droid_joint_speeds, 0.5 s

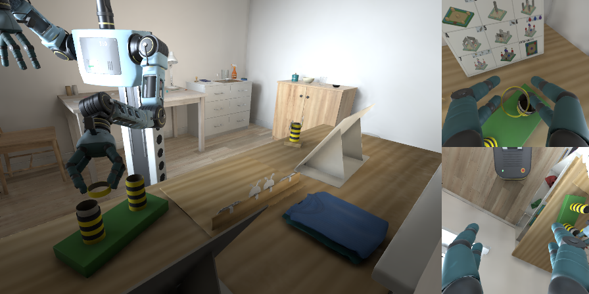R joints 130 1 -114 68 -45 88 147, 474 29 425, 0 0 -100, 0 100 0, 112, tips 19 -66 131, 19 66 131, -19 66 131, -19 -66 131. L joints 19 8 6 95 -19 -70 119, 613 417 190, 63 47 -62, 60 -80 -1, 47, tips 19 32 131, 19 -32 131, -19 -32 131, -19 32 131. Torso joints 741. Base. Camera 959 823 478, -88 -28 -39, -32 95 3

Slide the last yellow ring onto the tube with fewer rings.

[0.00, 0.00, 0.00, 0.00, 0.00, 0.00, 0.00, 0.00, 0.000, 0.000, 0.000, 0.000, 0.000, 0.000, 0.000, 0.000, 0.000, 0.000, 0.000, 0.000, 0.02, -0.03, -0.03, -0.14, -0.06, 0.10, 0.08, 0.57, 0.000, 0.000, 0.000, 0.000, 0.000, 0.000, 0.000, -0.001, 0.003, 0.000, 0.001, 0.002, -0.001, 0.000, 0.000, 0.000]
